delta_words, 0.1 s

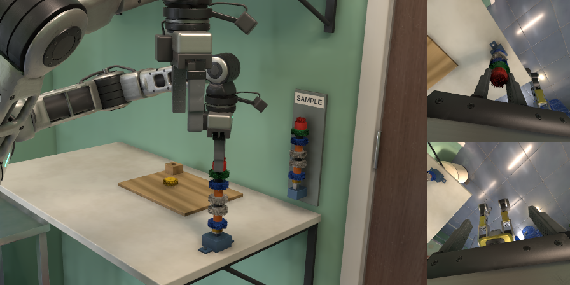R -36 175 781, 0 100 0, 25 0 -97, 110. L 21 364 1127, 0 100 0, -8 0 -100, 29. Base. Camera 1402, 1 27 96, 100 -3 0

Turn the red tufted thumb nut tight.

R right 0 L up 1 ccw 1 open 13 B500500500
